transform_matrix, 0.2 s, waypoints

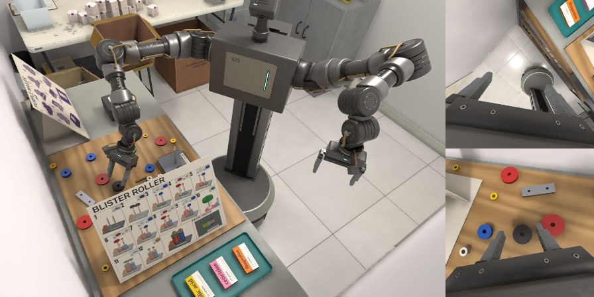R 652 -341 68, 56 -7 -82, -12 -99 0, 63. L 479 414 315, 0 0 -100, 0 -100 0, 110. Base. Camera 1188 245 1090, -63 -19 -75, -37 93 8
right matrix: 0.816 -0.122 0.564 0.652 -0.098 -0.993 -0.073 -0.341 0.569 0.004 -0.822 0.068; gripper: 0.063
left matrix: 1.000 0.001 0.000 0.479 0.001 -1.000 0.000 0.414 0.000 0.000 -1.000 0.315; gripper: 0.110
base: 0.000 0.000 0.000

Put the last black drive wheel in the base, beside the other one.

right matrix: 0.815 -0.075 0.574 0.655 -0.062 -0.997 -0.042 -0.342 0.576 -0.001 -0.818 0.059; gripper: 0.065
left matrix: 1.000 0.001 0.000 0.479 0.001 -1.000 0.000 0.415 0.000 0.000 -1.000 0.315
